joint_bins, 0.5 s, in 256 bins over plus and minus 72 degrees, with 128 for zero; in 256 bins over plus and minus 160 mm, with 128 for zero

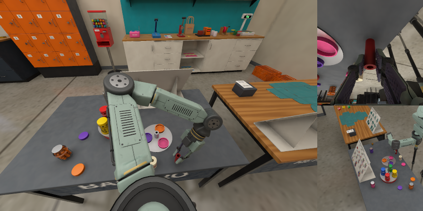R joints -22 108 100 132 63 95 -38, 440 -127 819, -20 47 -86, -92 -39 1, 23. Torso joints 618. Base. Camera 239 -9 1354, 73 -8 -68, -11 -99 0

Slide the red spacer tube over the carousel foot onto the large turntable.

126 130 124 128 125 130 130 0 128 128 128 128
